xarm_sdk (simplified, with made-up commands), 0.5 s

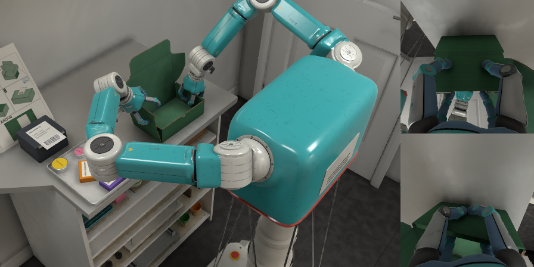R 501 -106 33, 24 -2 -97, -67 73 -17, 10, tips 0 -10 121, 10 0 122, 0 14 122, -14 0 122. L 508 114 126, -4 -61 -79, 75 51 -43, 75, tips 0 43 123, 45 0 123, 0 -45 123, -45 0 123. Base. Camera -356 917 1164, 44 -56 -70, -77 -64 3
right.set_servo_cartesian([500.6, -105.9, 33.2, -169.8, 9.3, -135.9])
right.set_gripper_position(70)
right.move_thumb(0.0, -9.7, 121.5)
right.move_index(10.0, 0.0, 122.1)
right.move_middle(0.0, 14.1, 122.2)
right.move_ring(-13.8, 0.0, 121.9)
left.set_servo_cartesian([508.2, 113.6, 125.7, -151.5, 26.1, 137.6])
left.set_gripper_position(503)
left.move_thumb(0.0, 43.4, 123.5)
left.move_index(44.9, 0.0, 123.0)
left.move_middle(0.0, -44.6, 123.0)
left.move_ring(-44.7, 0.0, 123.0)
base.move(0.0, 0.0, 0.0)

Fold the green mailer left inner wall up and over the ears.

right.set_servo_cartesian([500.4, -105.5, 33.5, -169.7, 9.2, -135.9])
right.set_gripper_position(0)
right.move_thumb(1.0, 7.3, 110.6)
right.move_index(-18.0, 2.0, 101.0)
right.move_middle(4.0, -16.9, 98.2)
right.move_ring(13.2, 2.0, 103.9)
left.set_servo_cartesian([519.7, 222.1, 121.9, -157.3, 31.2, 134.8])
left.set_gripper_position(466)
left.move_thumb(0.0, 39.2, 122.6)
left.move_index(39.9, 0.0, 122.5)
left.move_middle(0.0, -39.6, 122.5)
left.move_ring(-39.7, 0.0, 122.5)
